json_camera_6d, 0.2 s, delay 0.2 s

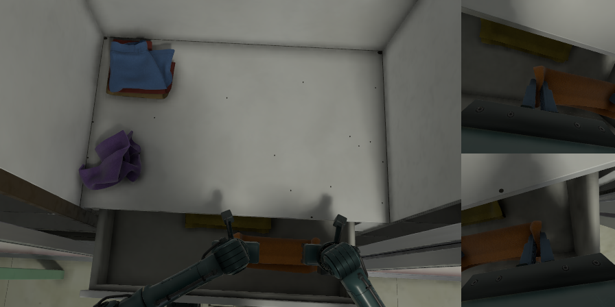R 219 254 1155, -8 13 99, 99 8 8, 10. L 21 244 1153, 9 12 99, 100 2 -9, 10. Base. Camera 1916, 1 -27 -96
{"right": {"position": [0.219, 0.254, 1.155], "rotation": [0.065, -0.989, 0.132, 0.994, 0.075, 0.076], "gripper": 0.010}, "left": {"position": [0.021, 0.244, 1.153], "rotation": [0.034, -0.993, 0.115, 0.995, 0.024, -0.095], "gripper": 0.010}, "base": [0.000, 0.000, 0.000]}

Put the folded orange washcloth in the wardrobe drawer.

{"right": {"position": [0.220, 0.262, 1.181], "rotation": [0.058, -0.979, 0.194, 0.996, 0.070, 0.054], "gripper": 0.006}, "left": {"position": [0.020, 0.251, 1.179], "rotation": [0.039, -0.982, 0.182, 0.997, 0.027, -0.067], "gripper": 0.005}, "base": [0.000, 0.000, 0.000]}
